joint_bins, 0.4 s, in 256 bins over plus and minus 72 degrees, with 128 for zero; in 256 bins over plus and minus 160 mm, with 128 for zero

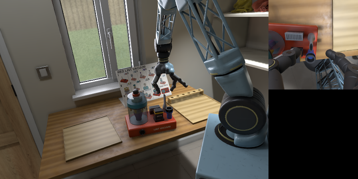R joints 4 23 -45 120 21 45 82, 453 -363 223, -1 -2 -100, -81 -59 2, 61, tips 0 -43 176, 30 125 157, 0 41 178, -30 124 157. Torso joints 506. Base. Camera 119 649 699, 44 -80 -40, -89 -44 -10

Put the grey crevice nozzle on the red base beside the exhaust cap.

134 126 127 130 127 128 121 134 128 125 128 128 128 128 128 131 128 128 127 129 128 128 128 128
